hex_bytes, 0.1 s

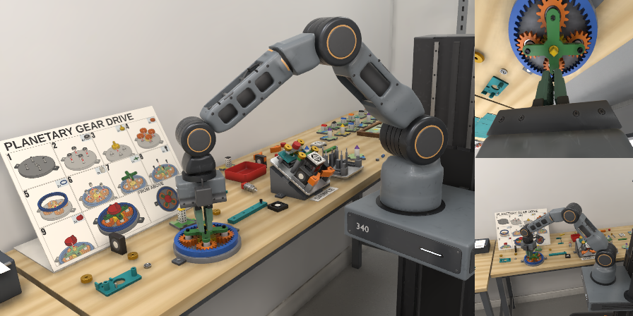R -97 406 873, 1 100 1, 97 -1 23, 6. Base. Camera 482, -2 29 96, 100 7 0

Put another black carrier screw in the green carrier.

7FA801804800800800FF3800800800
